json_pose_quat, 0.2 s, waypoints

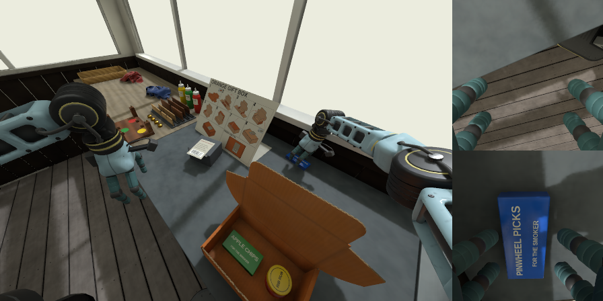R 656 -278 35, 12 12 -99, -67 75 1, 53, tips 18 -34 131, 19 35 131, -19 35 131, -19 -36 131. L 348 276 191, 0 0 -100, -90 -43 0, 73, tips 18 45 130, 19 -45 131, -19 -45 131, -19 44 131. Base. Head 6 43. Camera 137 9 533, 73 7 -68, 10 -99 0
{"right": {"position": [0.656, -0.278, 0.035], "rotation": [0.077, -0.355, 0.931, 0.035], "gripper": 0.053, "thumb": [0.018, -0.034, 0.131], "index": [0.019, 0.035, 0.131], "middle": [-0.019, 0.035, 0.131], "ring": [-0.019, -0.036, 0.131]}, "left": {"position": [0.348, 0.276, 0.191], "rotation": [0.001, 0.846, -0.533, 0.000], "gripper": 0.073, "thumb": [0.018, 0.045, 0.130], "index": [0.019, -0.045, 0.131], "middle": [-0.019, -0.045, 0.131], "ring": [-0.019, 0.044, 0.131]}, "base": [0.000, 0.000, 0.000], "head": [0.100, 0.749]}

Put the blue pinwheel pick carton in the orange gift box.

{"right": {"position": [0.660, -0.278, 0.019], "rotation": [0.080, -0.355, 0.931, 0.032], "gripper": 0.044, "thumb": [0.018, -0.030, 0.131], "index": [0.019, 0.030, 0.131], "middle": [-0.019, 0.030, 0.131], "ring": [-0.019, -0.031, 0.131]}, "left": {"gripper": 0.074, "thumb": [0.018, 0.046, 0.130], "middle": [-0.019, -0.046, 0.131]}}
